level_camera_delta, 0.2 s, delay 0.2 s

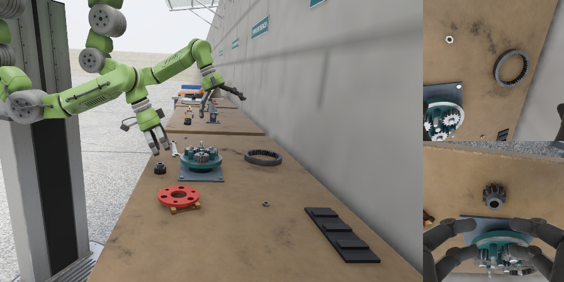R -147 266 833, 41 91 7, -19 1 98, 38, tips 19 -27 131, 18 27 131, -18 27 131, -18 -27 131. L 55 151 1072, 42 90 -7, 90 -41 15, 126, tips 19 93 134, 18 -93 134, -18 -93 134, -18 93 134. Base. Camera 346, 1 26 97, 100 -5 0

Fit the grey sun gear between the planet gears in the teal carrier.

R500509500501500500499t500500500i500500500m500500500r500499500 L501500500t500500500i500500499m500500499r500500500 B500500500
